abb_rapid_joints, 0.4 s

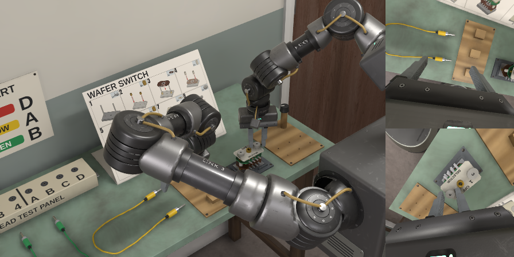R joints 118 -5 -133 87 -45 30 -143, 546 -29 87, 0 0 -100, 55 83 0, 27. L joints 119 40 -119 127 -68 -12 -5, 520 272 130, 41 1 -91, 3 -100 0, 100. Torso joints 669. Base. Camera -419 842 1120, 67 -44 -60, -58 -81 -6
T_ROB_R: MoveAbsJ [118.0,-5.4,-133.4,87.5,-44.9,29.7,-142.5], vmax, fine, tool0;
T_ROB_R: g_MoveTo 27.3;
T_ROB_L: MoveAbsJ [118.7,39.6,-118.6,126.6,-67.7,-12.2,-4.9], vmax, fine, tool0;
T_ROB_L: g_MoveTo 100.1;
Set_torso [668.5];
Set_base [0.0,0.0,0.0];

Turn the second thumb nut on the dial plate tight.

T_ROB_R: MoveAbsJ [118.7,-6.0,-134.9,87.7,-42.9,30.2,-150.6], vmax, fine, tool0;
T_ROB_R: g_MoveTo 9.3;
Set_base [-0.1,0.0,0.0];
